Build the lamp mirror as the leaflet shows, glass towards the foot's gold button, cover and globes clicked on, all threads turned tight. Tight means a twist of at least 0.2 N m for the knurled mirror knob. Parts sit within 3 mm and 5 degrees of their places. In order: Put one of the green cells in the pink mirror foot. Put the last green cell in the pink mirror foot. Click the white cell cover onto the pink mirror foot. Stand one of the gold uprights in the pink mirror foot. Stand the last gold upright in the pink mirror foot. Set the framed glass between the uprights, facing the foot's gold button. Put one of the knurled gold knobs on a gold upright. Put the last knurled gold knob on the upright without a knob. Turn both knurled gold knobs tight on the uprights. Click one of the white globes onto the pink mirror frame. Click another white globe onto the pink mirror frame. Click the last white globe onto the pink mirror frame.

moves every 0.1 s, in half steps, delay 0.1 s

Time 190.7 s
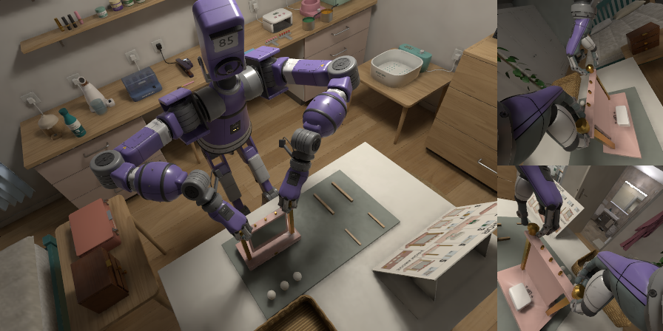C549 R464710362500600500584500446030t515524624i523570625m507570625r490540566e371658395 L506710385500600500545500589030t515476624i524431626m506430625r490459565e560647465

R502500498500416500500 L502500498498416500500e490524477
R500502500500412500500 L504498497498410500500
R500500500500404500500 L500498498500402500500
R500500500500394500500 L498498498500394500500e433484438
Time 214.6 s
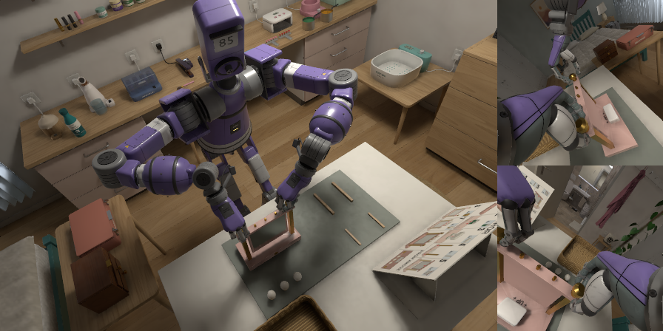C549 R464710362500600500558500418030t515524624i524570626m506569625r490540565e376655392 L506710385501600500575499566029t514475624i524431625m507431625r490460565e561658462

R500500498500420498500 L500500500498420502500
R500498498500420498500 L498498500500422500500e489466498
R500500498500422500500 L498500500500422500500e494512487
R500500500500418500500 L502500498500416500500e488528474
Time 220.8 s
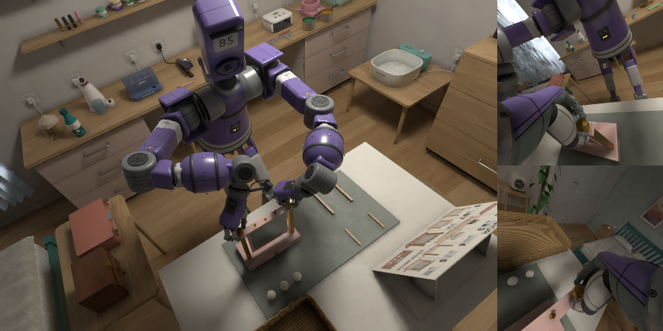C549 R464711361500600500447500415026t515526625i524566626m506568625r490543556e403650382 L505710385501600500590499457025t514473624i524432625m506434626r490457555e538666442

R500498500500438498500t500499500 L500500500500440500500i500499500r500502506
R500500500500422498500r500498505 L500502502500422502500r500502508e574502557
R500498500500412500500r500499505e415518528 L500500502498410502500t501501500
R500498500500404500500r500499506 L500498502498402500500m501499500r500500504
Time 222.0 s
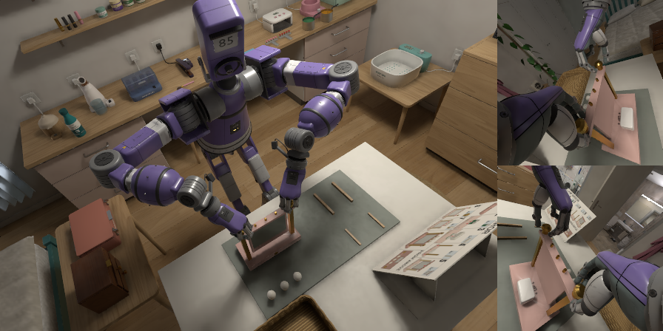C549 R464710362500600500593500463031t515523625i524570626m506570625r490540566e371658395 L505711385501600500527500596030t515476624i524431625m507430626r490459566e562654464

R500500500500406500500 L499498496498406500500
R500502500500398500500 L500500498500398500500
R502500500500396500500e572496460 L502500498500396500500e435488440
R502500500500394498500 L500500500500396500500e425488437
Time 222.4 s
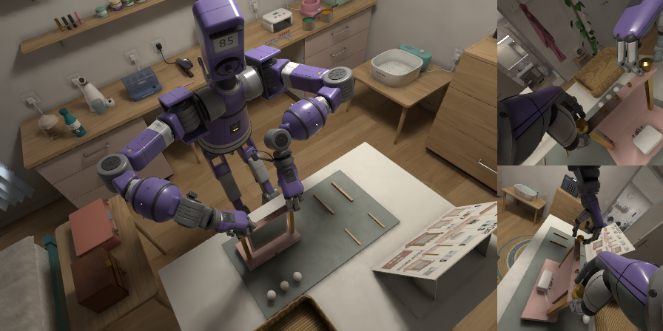C549 R463711361500600500596500529031t515523625i524570626m506570625r490540566e379659390 L505710385500600499460501592030t515476624i524431625m507430626r490459566e554653456

R502498502500400498500 L500500500500402500500e424488444
R500502502500412500500 L500502500502410500500
R500500500498428500500 L500500500502426500500
R500500500498444500500 L498502502502444500500
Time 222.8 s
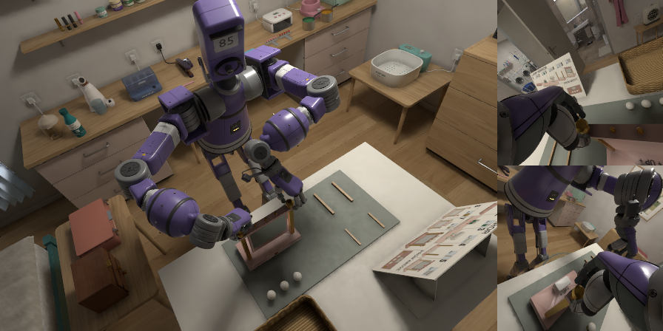C549 R464710362501600501553499585031t515523625i524570626m506570625r490540566e396658382 L506710384500600499410500543030t515476624i524431625m507430626r490459566e540652444

R500500500498460502500e536492494 L498500502500462500500
R500500500500476502500 L500500500500476500500
hold
R500500500500496500500
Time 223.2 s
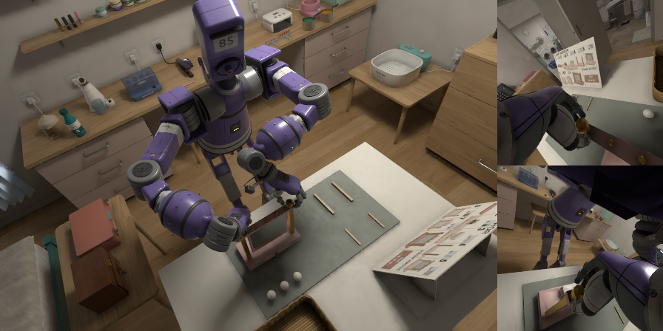C549 R464710361501600501524499597031t515523625i524570626m506570625r490540566e405658380 L506710385500600499401500513030t515476624i524431625m507430626r490459566e534654440

L498500500500500500500
hold
L500500500
hold
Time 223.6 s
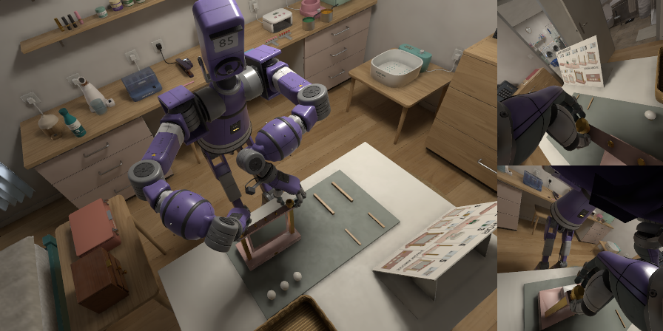C549 R464710361501600501522499598031t515523625i524570626m506570625r490540566e405658380 L505710385500600500401500512030t515476624i524431625m507430626r490459566e533654440

R500502500
L502502498
R500502500
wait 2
R500500500498502500500t500503500i500497500m500497500 L498500502t500497500i500502500m500503500
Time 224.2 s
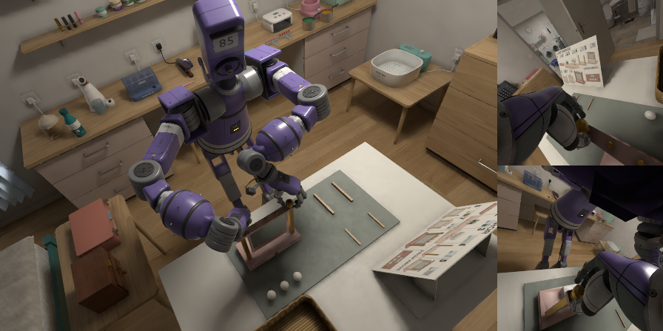C549 R464711361501600501522499598031t515523625i524570626m506570625r490540566e405658380 L506711384500600500401500512030t515476624i524431625m507430626r490459566e533654440

R500498500t500506500i500494500m500495500 L496498503t500495500i500505500m500506500
R500498500498504502500t500506500i500494500m500495500 L498498500502502500500t500495500
R500500500498506502500t500504499i499498499m500499499 L500500500502506500500t500498500m500501500
R500500500500514500500t501513496i499494498m500495498r500500498 L500500500500512500500t501489497i499504499m499505498r500500499
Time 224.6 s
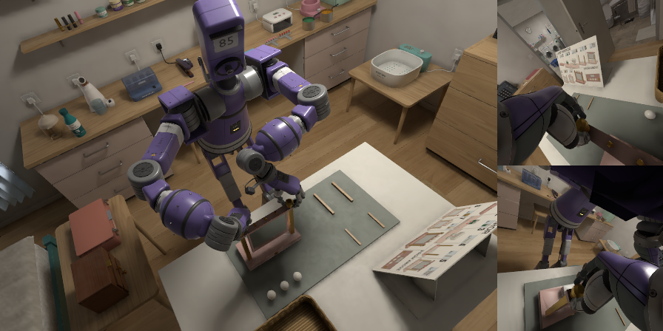C549 R464710361500600500524500597023t515527625i524565626m506565626r490540566e405658380 L505710385500600500401500512023t515473625i524434625m507434626r490459566e533654440

R500500500500522498500t503525491i498489496m500490495r500500497 L500500500500522500500t502478493i498509497m499510495r500500497e512478510
R500500500500536500500t504531488i498485495m500486494r500500497 L500500500500536500500t503472489i498513495m499514493
R500498500500550500500t504529488i497484494r500500497 L500498500500550500500t501477492i498511496m500512495r500500497
R500498500500564500500t504527489i497484495r500500497e442496518 L500498502500564500500t501479493i498512497r500500497
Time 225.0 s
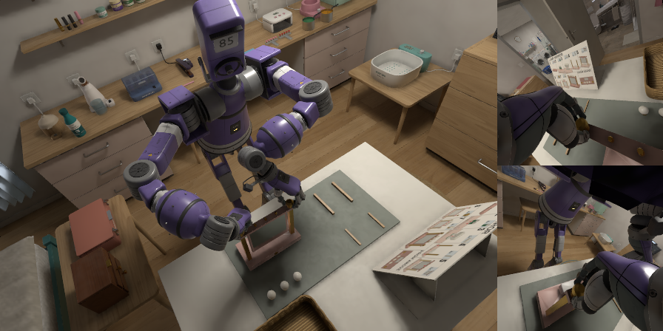C549 R464711361500600499539501592019t514531624i524565625m506564624r490540563e401658381 L505711385500600500404500528019t516469624i524435625m506436625r490459564e536651442

R500498500500576498500t504522492i498487496m499489496r500500497 L500498502500576500500m500511496r500500497
R498498502500586498500t504525490i498485495m499487495r500500497 L500498502500586500500t501477491i498512496m500512495r500500497
R498498502500590498500t505527489i498484495r500501497 L500500500500590500500t501474490i498513495m499513495r500499497
R500498500500590498500t505526490i498485495e431496536 L500498500500590502500
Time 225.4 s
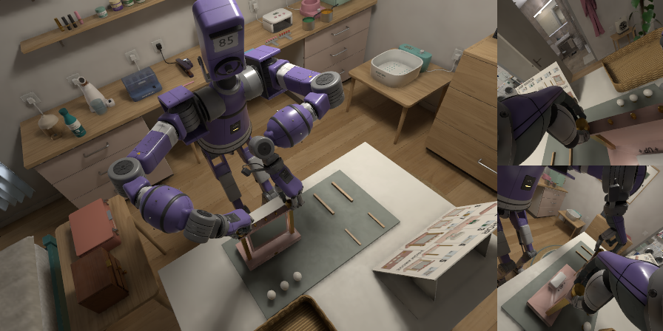C549 R464711361499600499581501558018t514531624i524564625m506564625r490540559e387658386 L505711385501600500432500574019t516470624i524436625m506436625r490459560e547650450

R500498500500590498500t505525491i498486496m499488496r500501498 L502498500500590502500t501473489i498514495r500499498
R500498502500584500500t505522492i497488496m499489496r500501498 L502498500500584502500r500499498e547510549
R500498502500576500500t504520493i497489496m500491496r500501499 L500498500500576502500t500474490
R500500500500562498500t504517495i498491497m500493497r500501499 L502498500500562502500
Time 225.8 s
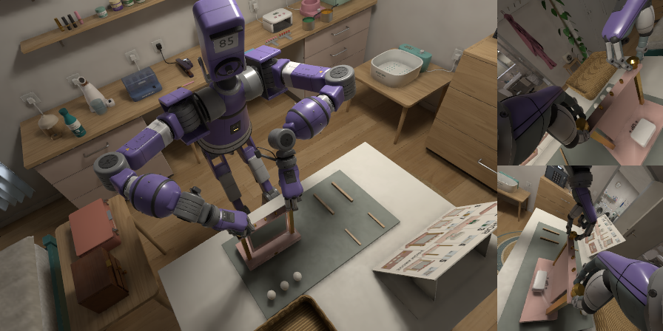C549 R464711361499600499600501498018t514530624i525564625m505563625r490542556e374658393 L505711385501600500491500600018t516469624i523436625m505436625r490458557e558653460

R500498500500548498500t504516495m500494497 L502498500500548502500t500476491i498513496m501512495r499499499
R500498500500534500500t503510497i499494498m500496498 L500498500498532500500t498483495i499509498m501509497
R502498500500522500500t503511497 L500498500498520500500t498485495i499508498m501507497
Rt504515496i498492498m500494498 Lt498486495i499507498m500507497
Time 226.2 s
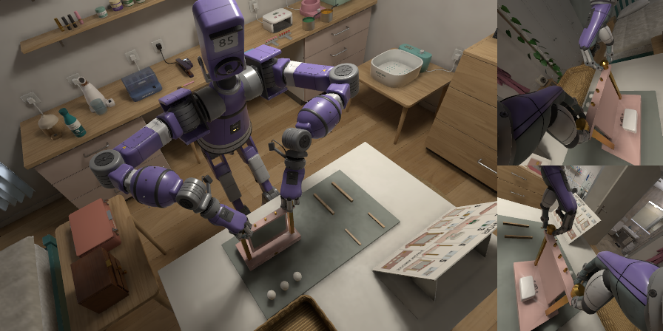C549 R464711361500600499593500462019t514530624i524564625m506564625r490543556e371658395 L505711385501600500527500596019t516470624i524435625m506436625r489457556e562655464

Rt504520494i498490497m500492497 Lt498485495
Rt505523492i498488496m500490496 Lt498486496
Rt505525491i498487496m500489496 Lt499480493i499510497m500510496
Rt506527490i498486495m500488495 Lt499477491i498511496m500511495
Lt499475491i498512496m500512495
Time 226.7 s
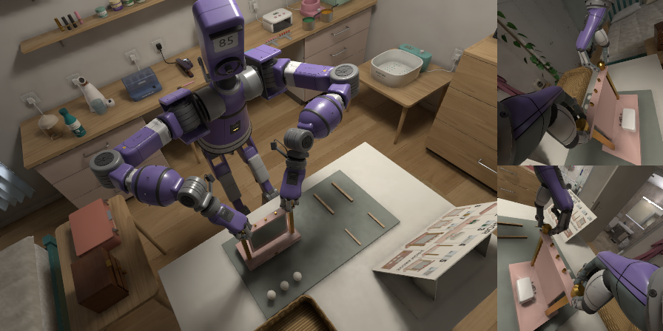C549 R464711361500600499591500458018t514530624i524564625m506563625r490543555e371658395 L505711385500600499531500595019t515470624i524436625m506436625r489457555e562656465

Rt505524492i497488496m500490496 L498498502
Rt504517495i498492498m499494498r500501500 Lt500474490i498512496
Rt504515496 L498496502502502500500t500475490
Rt505516495 Lt500476491
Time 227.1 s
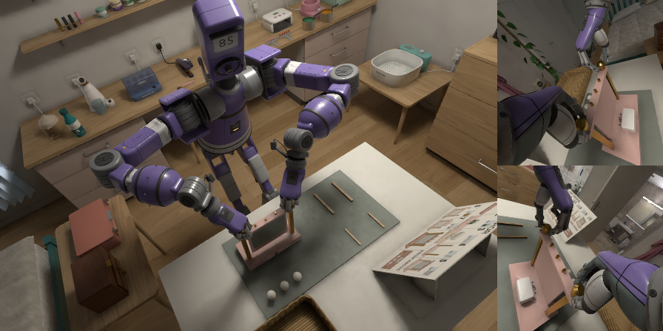C549 R464711361500600499591500458019t514530624i524564625m506563625r490543555e371658395 L505711385500600499531500595019t515470624i524436625m506436625r489457555e562656465

Rt505517495 L500498500500500500500
Ri498491497
R500498502502502500500t505526490i497487495m500490495r500499501 L500496502t501471488i498514495m500514494
R499498504t506532487i497484494m500487494 Lt501469487i498515495m500515493
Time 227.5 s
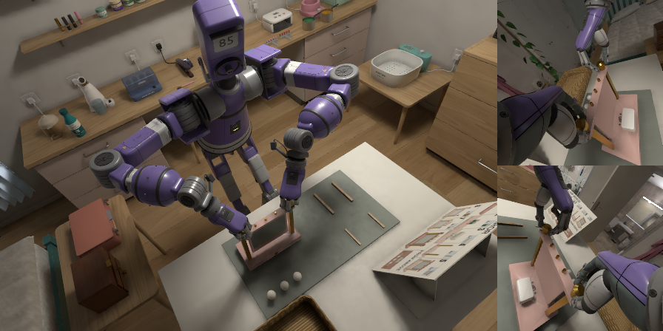C549 R464710361500600499591500458019t514529624i524564625m505563625r490544555e371658395 L505711385500600500531500595019t515470624i524436625m506436625r489457555e562656465

R498498502502502500500t506532486m500487494 L502496500500502500500
R500498502500504500500t507533486i497482494m500486494 L502496500498504500500
R500498502500508500500r500500499 L500496500498508500500
R500498502500514500500 L500496500500514500500
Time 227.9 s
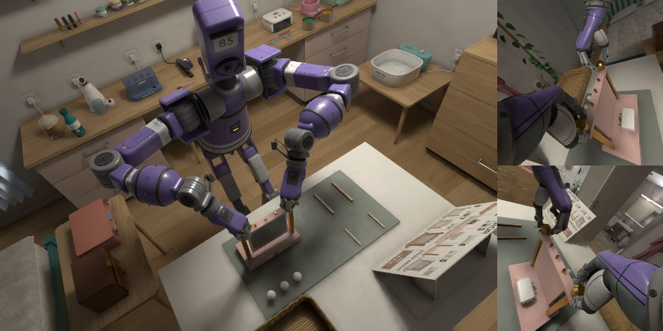C549 R464711361500600500590500456018t514530624i523564625m505563625r490543556e371658395 L505711385500600499533501594018t515470624i525437625m507436625r489457555e563656465

R500498502500524500500 L500496500500524500500
R500498502500536502500 L500496500500536500500
R502498502500548502500 L500496500500548500500
R502500502500558500500e518486489 L500496500500558500500
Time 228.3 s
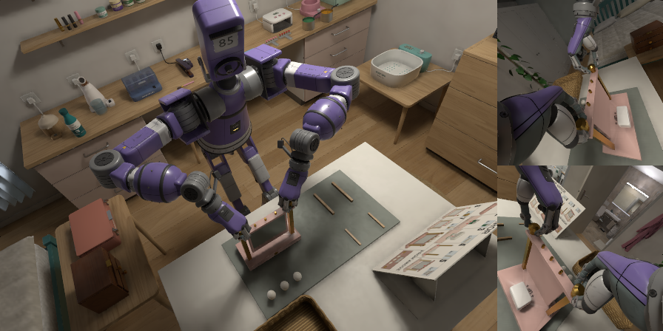C549 R464710361500600500579501438018t514530624i523564626m505563625r490543555e371657395 L505711385500600500552500585018t515470624i525437625m507436625r489457555e563658465

R500500502500564500500 L500496500500564500500
R500498502500566500500 L500496500500564500500
R502500502500558502500 L500496500500558500500
R502498502500546502500e538480482 L500496500500548500500
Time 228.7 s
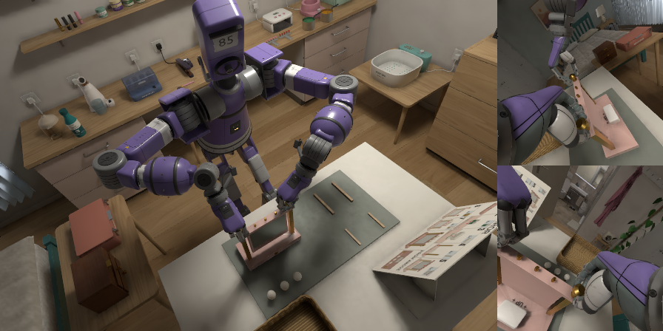C549 R464710362500600501544500410018t512530624i523563625m506564625r490543555e376655392 L506711384500600500583500555018t518470624i525436625m507437625r489457555e561664462

R500498502500534500500 L500496500500534500500e485504480
R500498502500524500500t513533486m500484493 L500496502500524500500
R500498502500514502500 L500496502500514500500t495469486i497516494m499513494
hold
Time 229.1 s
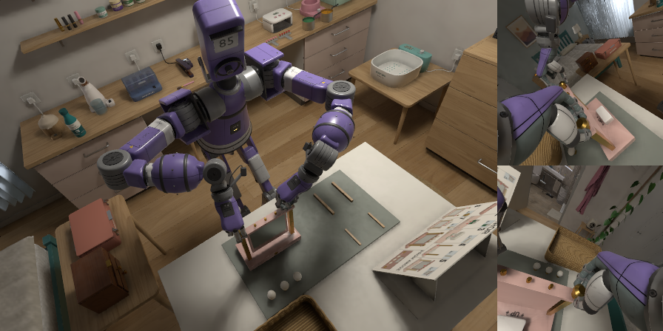C549 R464710362501600500524500403018t510530624i523562625m506564625r490543555e382652389 L506711384500600500594500535018t520469624i525436625m507437625r489457555e558666458

Lt493470487
R500500502500502500500t515532486i498484494
hold
hold
R500498502500506500500t515531487i496485494m498485493 L498496502500506498500
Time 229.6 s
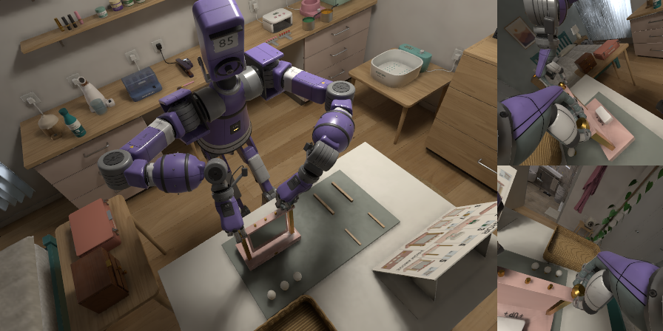C549 R464711361500600500522500403017t511530624i525562625m507564625r490543555e383652389 L506711384500600500594500535018t520469624i524436625m506437625r489457555e557667457

R500498502500516500500 L498496500500512498500t492470486
R502498502500532500500 L498496500500518500500
R502498502500546502500 L500496502500524500500
R502498500500544502500t513533486i496483494e548482484 L500496502500522500500t491470486
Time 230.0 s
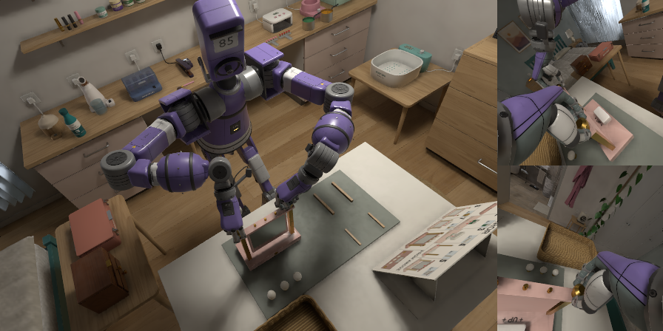C549 R464710362500600500507500400017t514530624i525562625m504564625r490543555e386651387 L506711384500600500596500526018t520469624i524436625m506437625r489457555e556667456

R500498500500534500500 L500496500500516500500
R498498500500524500500t510533485m501484493 L500496502500512500500
R496498503500514500500t497524489i498486494m501483492 Lt489471487
R501498504500506500500t491510496i499490497m501490497 L500496502500504498500
